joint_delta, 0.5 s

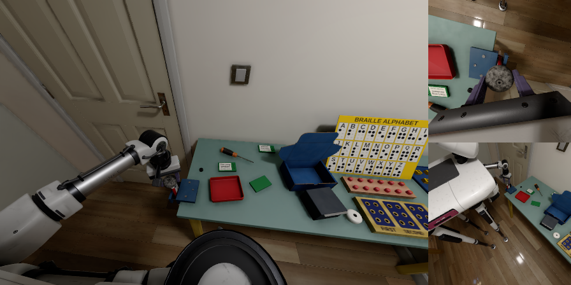R joints -105 98 92 128 -95 -83 -51, 526 247 126, 0 -1 -100, -48 87 -1, 55. Torso joints 640. Base. Camera 251 14 655, 70 12 -70, 17 -99 0

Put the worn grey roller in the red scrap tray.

R498519453496455472508492 B500500500
